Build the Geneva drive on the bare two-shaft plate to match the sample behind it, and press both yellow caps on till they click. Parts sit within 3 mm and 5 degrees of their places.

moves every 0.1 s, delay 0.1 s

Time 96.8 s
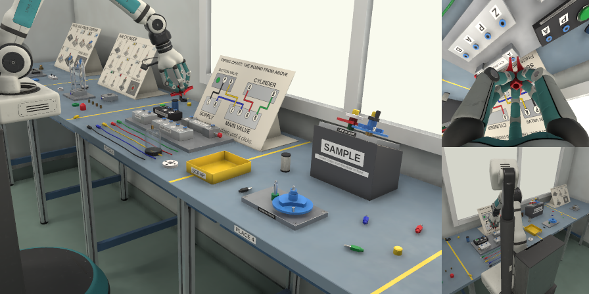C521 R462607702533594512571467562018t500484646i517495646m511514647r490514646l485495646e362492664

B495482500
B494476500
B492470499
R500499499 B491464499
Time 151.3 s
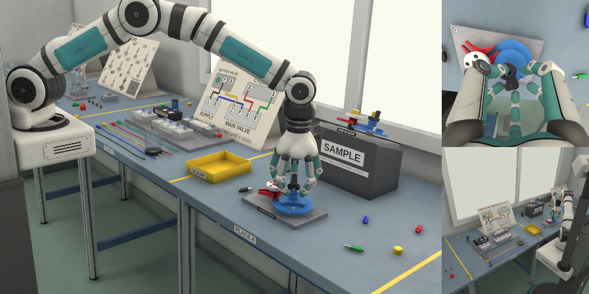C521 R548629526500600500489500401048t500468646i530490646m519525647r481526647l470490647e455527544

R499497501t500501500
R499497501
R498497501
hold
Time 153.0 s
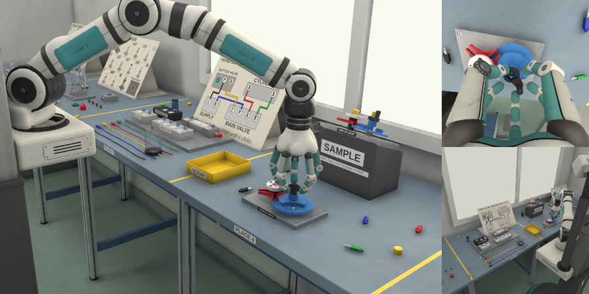C521 R548628529500600500489500401047t500469646i530490646m519525647r481526647l470490647e455526545

R498499497
R498499497
hold
hold
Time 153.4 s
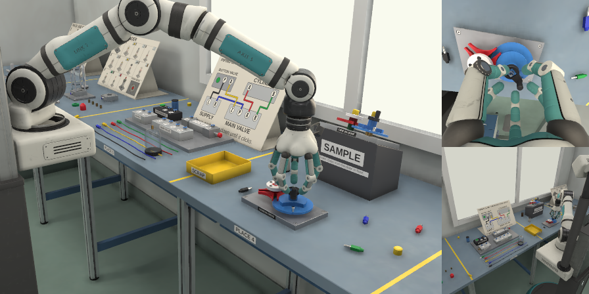C521 R548628528500600500489500401047t500469646i530490646m519525647r481526647l470490647e455526545

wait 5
R499501503
R499502505
R499503503
R499502500
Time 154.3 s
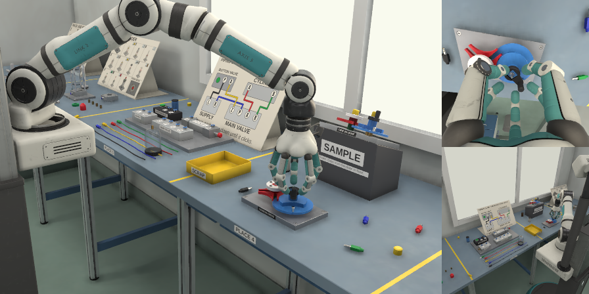C521 R548629529500600500489500401047t500469646i530490646m519525647r481526647l470490647e455526545

R499501499
R499501499
hold
R498499499
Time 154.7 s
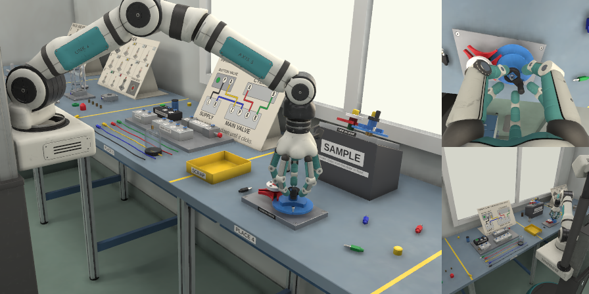C521 R548630529500600500489500401047t500469646i530490646m519525647r481526647l470490647e456527545

hold
hold
R499497500
R499494500
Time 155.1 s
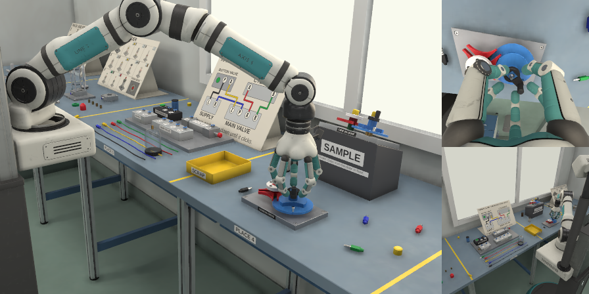C521 R548630528500600500489500401047t500469646i530490646m519525647r481526647l470490647e456527545

R499492501
R499492501
hold
hold
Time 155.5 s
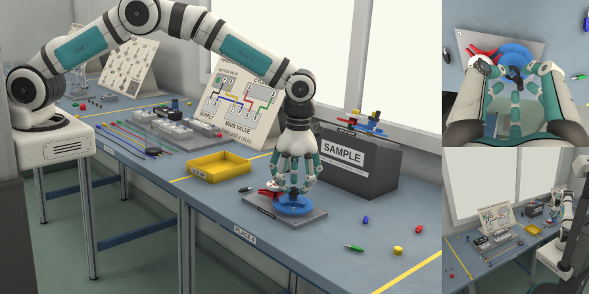C521 R548628529500600500489500401047t500469646i530490646m519525647r481526647l470490647e455526545

hold
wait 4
R497486503500499499500
R495474507499497497500
R490474519498493492500
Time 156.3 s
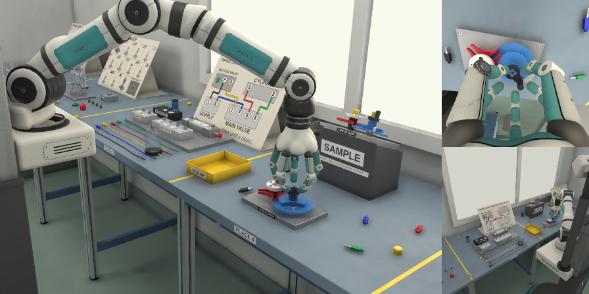C521 R548626529500600500489500401047t500469646i530490646m519525647r481526647l470490647e454525545

R484483531498489488500
R481489538498487487500
R481492538498488487500
R482493538498488487500
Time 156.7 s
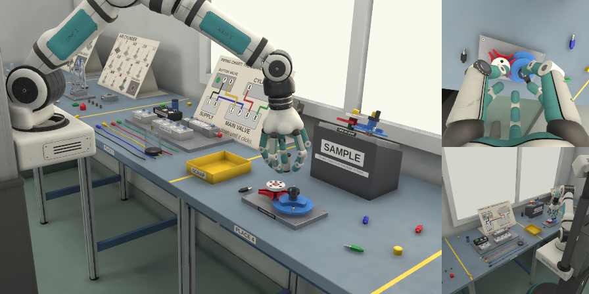C521 R543618541516599498504498400047t500469646i530490646m519525647r481526647l470490647e442509551

R481494539498488488500
R480495542498487491500
R479495544499486494500
R479495545499485497500
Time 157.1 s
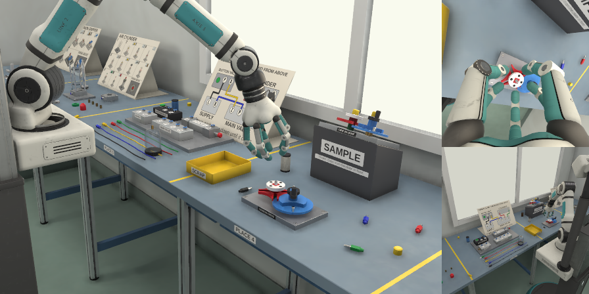C521 R535616558533594500522492403047t500469646i530490646m519525647r481526647l470490647e430499558

R479495546498485499500
R479496548498485500500
R478497548499485501500
R478497547499485501500
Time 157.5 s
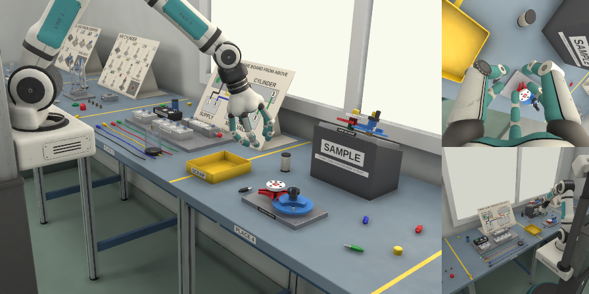C521 R526614579536593505543488410047t500469646i530490646m519525647r481526647l470490647e422495564

R479497547499485500500
R479497548499484500500
R479497548499484500500
R478498547499485500500
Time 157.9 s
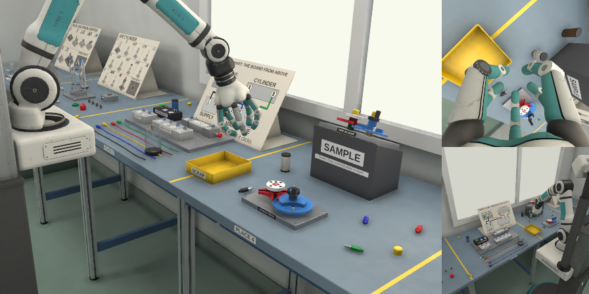C521 R517613601534593510562486423047t500469646i530490646m519525647r481526647l470490647e418494569

R478498547499485500500
R479498547499485500500
R480498547499485499500
R479498547499485499500
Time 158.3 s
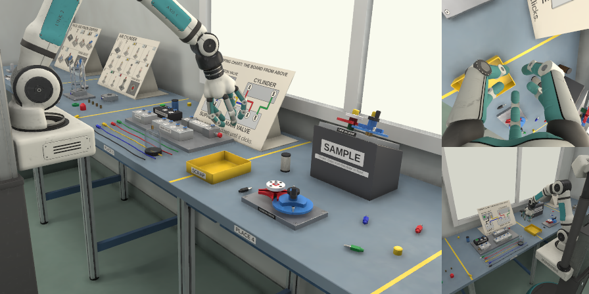C521 R507612622531594515578484440047t500469646i530490646m519525647r481526647l470490647e415493575

R479498547499484499500
R479498547499484499500
R479499547500485499500
R479498547500485499500
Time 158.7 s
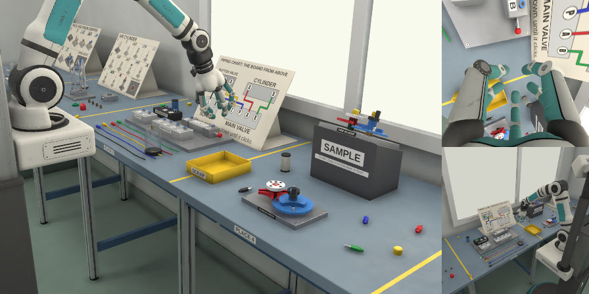C521 R498612643529594520590481460047t500469646i530490646m519525647r481526647l470490647e413494581

R479498547499485499500
R479499547500485499500
R479499547501484499500
R479499546501484498500
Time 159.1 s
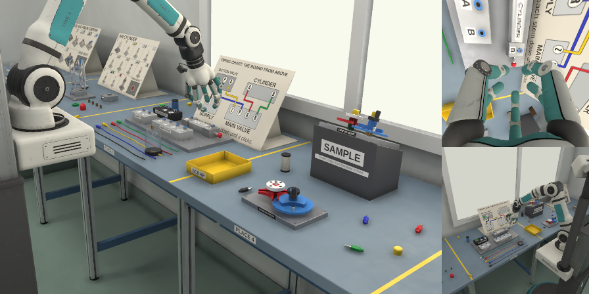C521 R488612665525593525596479482047t500469646i530490646m519525647r481526647l470490647e413497589

R480499546500485498500
R481498545500486498500
R482499542499487498500
R485499533499489498500
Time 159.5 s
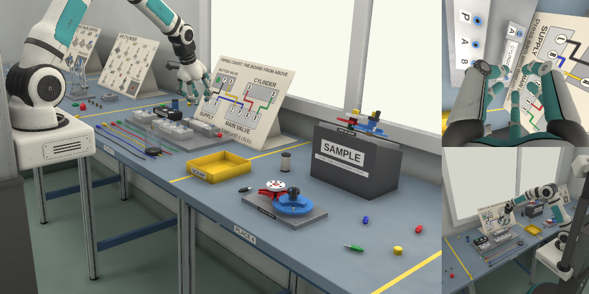C521 R479612686522593530597476504047t500469646i530490646m519525647r481526647l470490647e412501598

R489499524500492498500
R494498512500496498500
hold
hold
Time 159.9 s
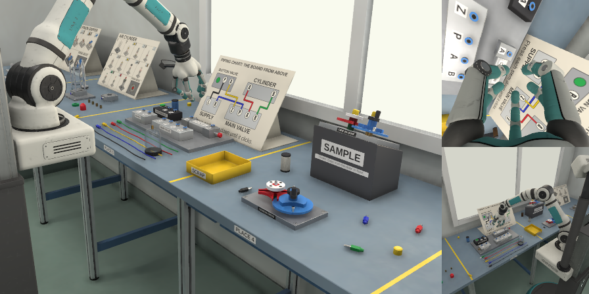C521 R474612697521593531595473516047t500469646i530490646m519525647r481526647l470490647e412504603

hold
R500499499
hold
R500499498
hold
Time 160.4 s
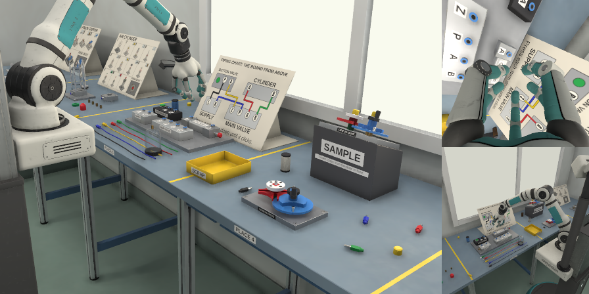C521 R474612698521593531595473516047t500469646i530490646m519525647r481526647l470490647e412504604

hold
hold
B501502500
B504509500
B508518500
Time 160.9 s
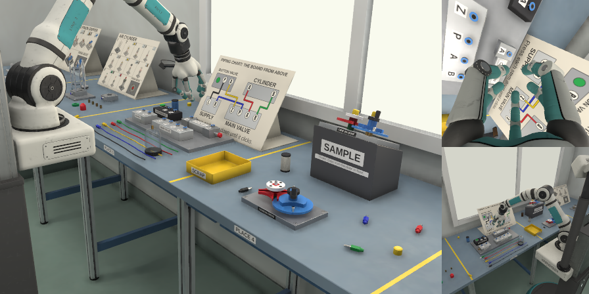C521 R474612697521593531595473516047t500469646i530490646m519525647r481526647l470490647e412504604

B512527500
B515536501
B518543501
B521549500
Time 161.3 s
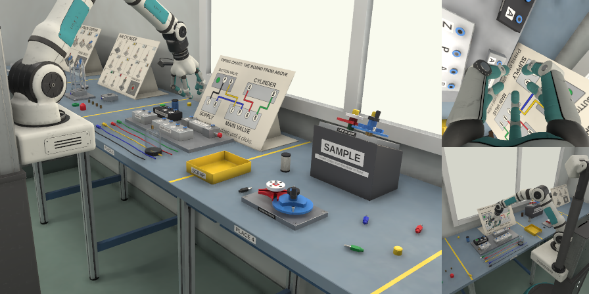C521 R471612709521593531595473516047t500469646i530490646m519525647r481526647l470490647e409504616

B524555500
B525559501
B526561501
B526561501
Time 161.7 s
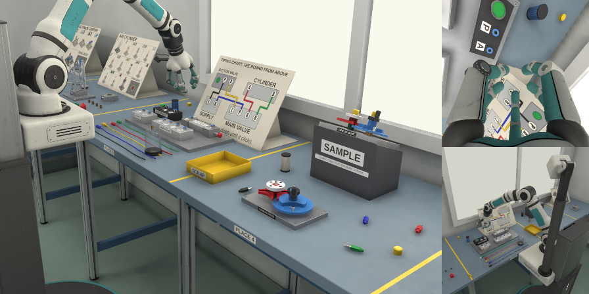C521 R464612734521593531595473517047t500469646i530490646m519525647r481526647l470490647e402504640

B526561500
B526559500
B524555501
B521550501
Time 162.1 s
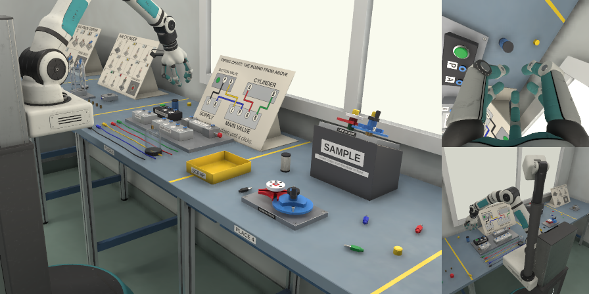C521 R456612763521593531595473517047t500469646i530490646m519525647r481526647l470490647e394504668

B519544500
B516537500
B512529501
B509520500
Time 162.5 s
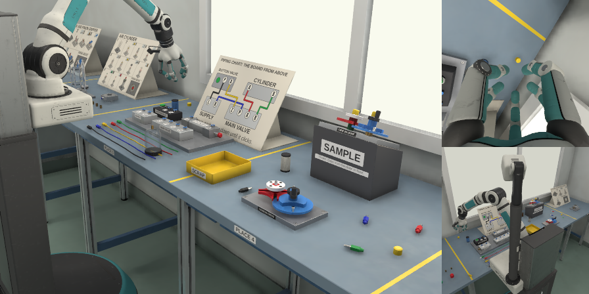C521 R450612784521593531595473517047t500469646i530490646m519525647r481526647l470490647e388504689

R500498498 B505511500
hold
hold
hold
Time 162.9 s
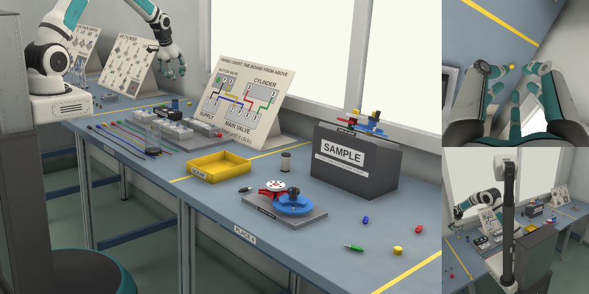C521 R449612790521593531595473517047t500469646i530490646m519525647r481526647l470490647e387504695

hold
hold
hold
hold
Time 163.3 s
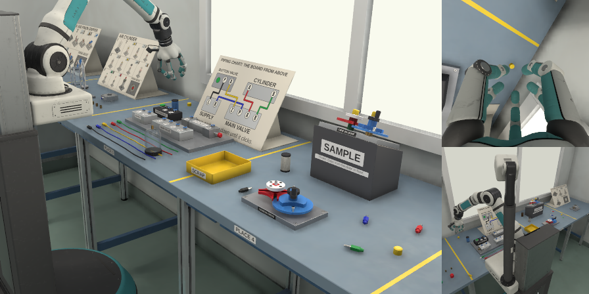C521 R449612790521593531595473517047t500469646i530490646m519525647r481526647l470490647e387504695

R508506499499496498500t500501500i499500500m499499500r501499500l502501500
R516515500498492497500t500504500i496501500m497496500r503496500l505502500
R523522501498489496500l505502500
R525524501498487495500t500504500i496501500m497496500r503496500l505501500
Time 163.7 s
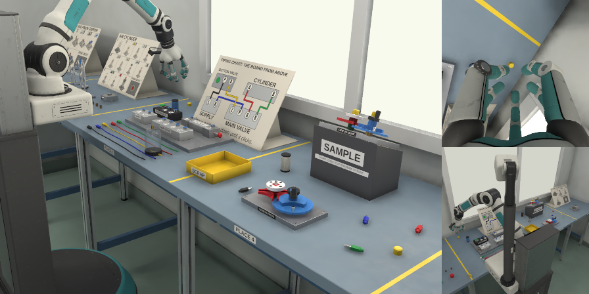C521 R452615790521593531593471523044t500470646i529491646m518524647r482525647l472491647e389506697

R523526500497487494500t500504500i496501500m498497500r502497500
R519525500497488495500t500503499i496501498m497496498r503496498l505502497
R514521500498490496500t500500501i499500500m499499500r501499500l501500499
R509516500499493497500t500501500i499500500m499499500r501499500l502501500
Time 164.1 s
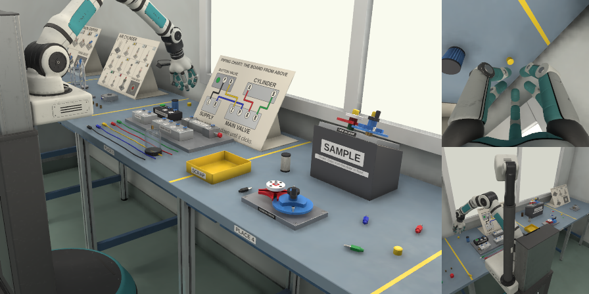C521 R462627791522593531584466542034t500475646i525492646m515520646r485520646l477492646e396514702

R504508499500496498500t500503499i495502499m497496498r503496498l505502499
Rt500501500i499500501m500501500r500500501l499500501
R499499498i500500501m501501501r499501501
hold
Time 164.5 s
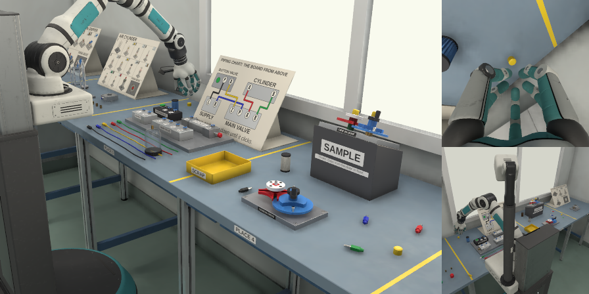C521 R465631791523592531580464548028t500477646i521493646m513517645r487518645l480494646e398517704

hold
R500499499
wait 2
R499504503494500504500
R499509507487500509500
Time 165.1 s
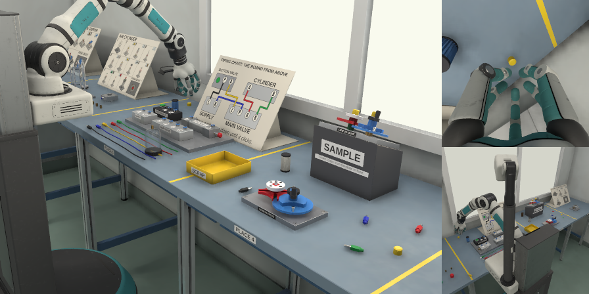C521 R464632791523592531580464548033t500476646i523492647m515520647r486520647l477493647e398517704

R500512509485500511500
R500512508485500511500
R499514505486500510500
R500517502489501509500
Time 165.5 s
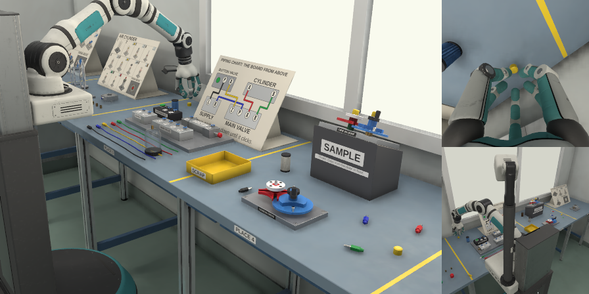C521 R464637795508599511584487553033t500476646i523492647m515520647r485520647l477493647e403532713

R500519499494501505500
R500518498
R499510498
R500502499500500500500
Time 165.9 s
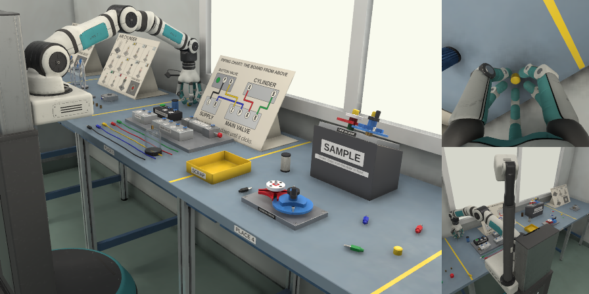C521 R464645795500600500585500553033t500476646i523492647m515520647r485520647l477493647e407547717

hold
R500499499
hold
hold
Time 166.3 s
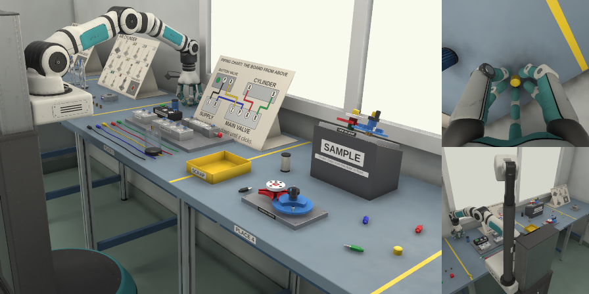C521 R464646795500600500585500553033t500476646i523492647m515520647r485520647l477493647e407548718

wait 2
Rt500501500i498501500m498498500r502498500l502500500
Rt500505500i495502500m496496500r503495500l505501500
Rm496495500r504495500
Rt500505500i495502500m497495500r504495500l505502500
Rt500505500i495502500m497495500r504495500l505502500
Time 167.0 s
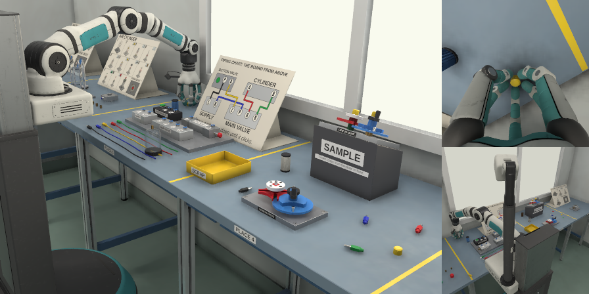C521 R464646795500600500585500553023t500480647i519494647m511516647r488516647l481494647e407548718

Rt500505500i495502500m496495500r504495500l505502500
Rt500505500i494502499m496495499r504495499l505502499
Rt500500499i499500499m499499499r501499499
Rt500505497i492502496m495493495r505493495l507502496
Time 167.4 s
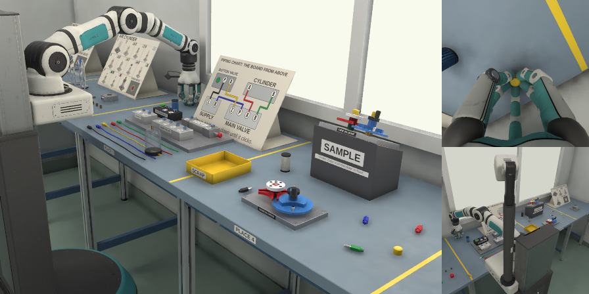C521 R464646795500600500585500553016t500484647i515495648m509513648r491513648l485495647e407547718

Rt500509494i487504492m491488491r509487491l513504492
Rt500513493i482506489m489485489r511484489l517505489
hold
Rl516505490
hold
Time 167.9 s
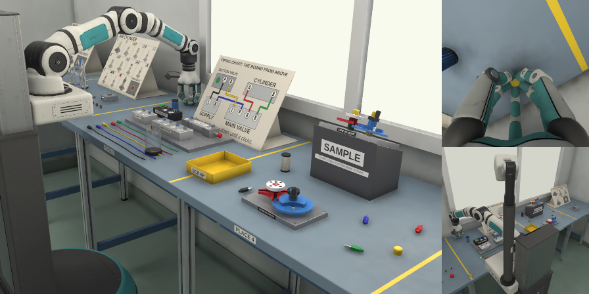C521 R464646795500600500585500553013t500485646i514496647m508511647r492511647l486496646e407548718

hold
hold
hold
R499498498
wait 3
R500485498502500499500
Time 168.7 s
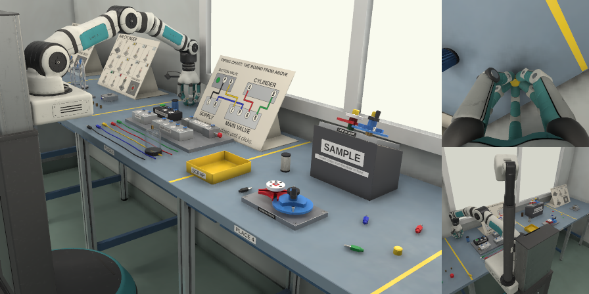C521 R463646795500600500585500553013t500485646i514496647m508511647r492511647l486496646e407547718

R500470496505500497500
R500462489508501494500
R499462482510502492500
R499463475511502491500
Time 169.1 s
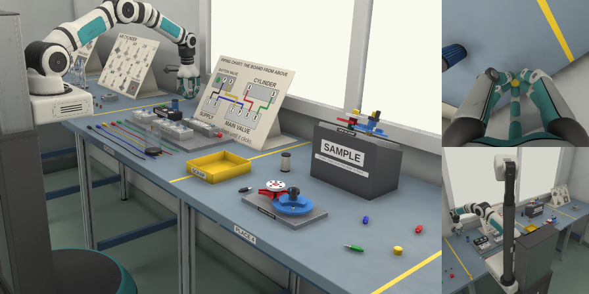C521 R464636793505600507585492552013t500485646i514496647m508511647r492511647l486496646e404534713

R499467467511501491500
R500471460510501491500
R500475454508502492500
R500480450505502494500
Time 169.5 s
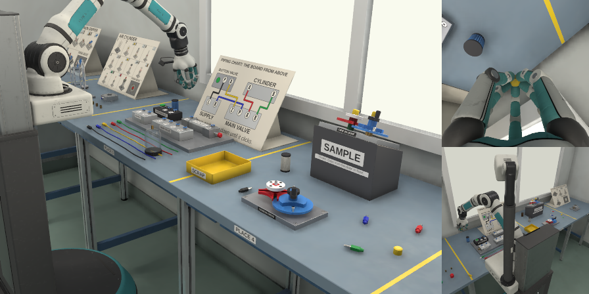C521 R464621780519595523583472547013t500485646i514496646m508511647r492511647l486496646e396510697

R501484448501502497500i483505490l516504491
R502487448498503499500
R502490448497503499500
R501492447496503499500
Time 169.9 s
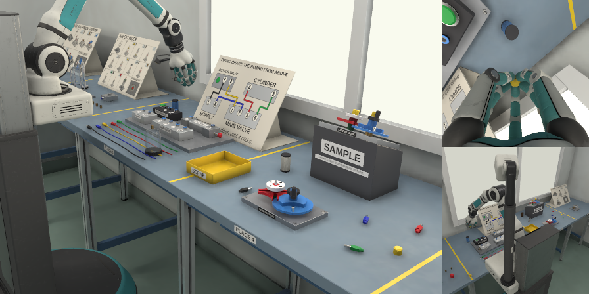C521 R465614758526593526583465543013t500485646i514496646m508511647r492511647l486495646e389498682

R501494447496503499500m491486491l517504490
R501495448497502500500
R501497450497502500500
R501498455498502500500
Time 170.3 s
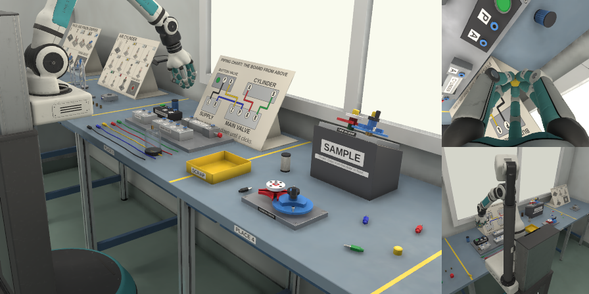C521 R466612736528594521584466542013t500484646i514496646m508511647r492511647l486495646e384492671

R501499465499502500500
R501499477
R500499489
hold
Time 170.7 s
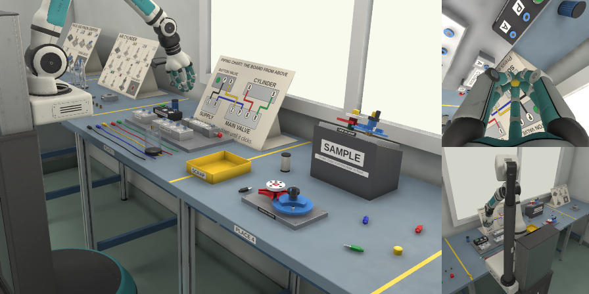C521 R466611720529594519585466540013t500484646i514496646m508511647r492511647l486495646e381490665

hold
hold
B498496500
B495489500
B491480500
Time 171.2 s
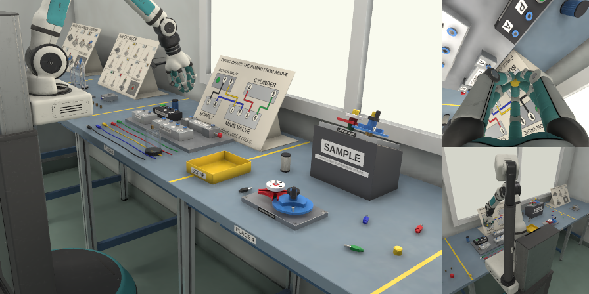C521 R466611720529594518585466540013t500484646i514496646m508511647r492511647l486495646e381490664

B487471500
B484463500
B481457500
B479452500
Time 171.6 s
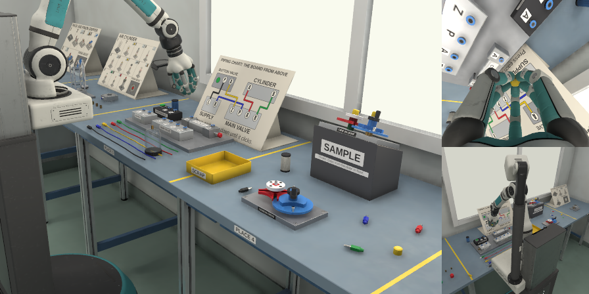C521 R470611707529594518585466540013t500484646i514496646m508511647r492511647l486495646e384490651

B477448500
B476445500
B475444499
B475444499
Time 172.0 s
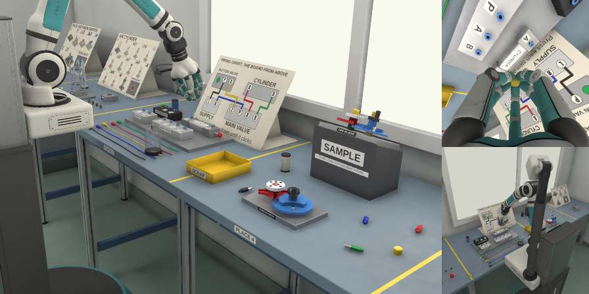C521 R476611683529594518585466540013t500484646i514496646m508511647r492511647l486495646e390490628

B476446500
B478450500
Ri483504490 B480455500
B483461500
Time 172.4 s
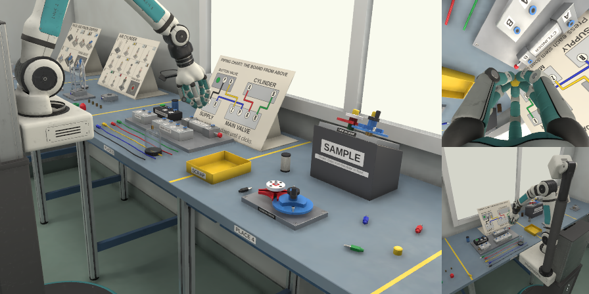C521 R483611657529594518585466540013t500484646i514496646m508511647r492511647l486495646e397490603

B486468500
B489477500
B493486500
B498493500
